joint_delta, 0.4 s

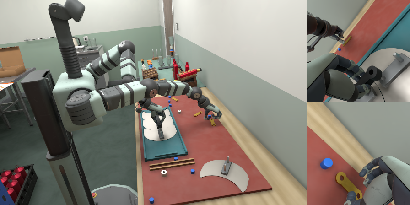R joints 95 -15 15 30 35 -25 4, 715 -93 829, 0 0 -100, 95 -32 0, 21, tips 13 16 91, 14 63 91, 5 37 62, -8 34 56. L joints 121 -8 65 116 67 20 25, 410 -59 880, 2 -1 -100, -99 16 -2, 10, tips 12 -28 104, 19 -50 105, 5 -51 105, -8 -36 47. Torso joints 679. Base. Camera 181 -954 1434, 21 88 -43, 96 -28 -10

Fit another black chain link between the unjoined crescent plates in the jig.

R500500500501500500500501t500499500i500500500m500499500r500501500 L466479466485485536504490t503484494i499509497m500507497r500500500 B500500500
